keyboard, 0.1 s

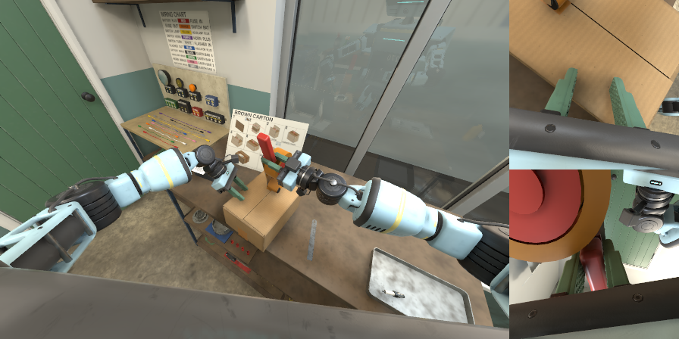R 43 345 429, -77 -1 64, -59 40 -70, 22. L -47 521 425, 64 76 -15, -24 1 -97, 41. Base. Head 6 43. Camera 661, 0 68 73, 100 0 0

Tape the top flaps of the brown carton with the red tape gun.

R> a1 x22 L> x1
